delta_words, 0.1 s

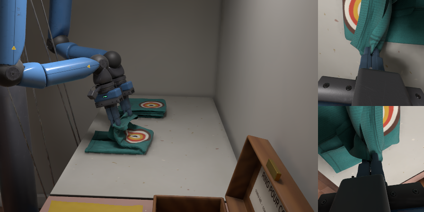R -150 475 1194, 28 95 -13, 93 -31 -20, 7. L -117 484 1330, 29 95 -13, -93 31 21, 4. Base. Camera 580, 1 32 95, 100 -2 0

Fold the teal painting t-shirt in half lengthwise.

R left 1 down 1 near 2 ccw 1 open 1 L left 3 near 2 ccw 1 close 4 B500500500
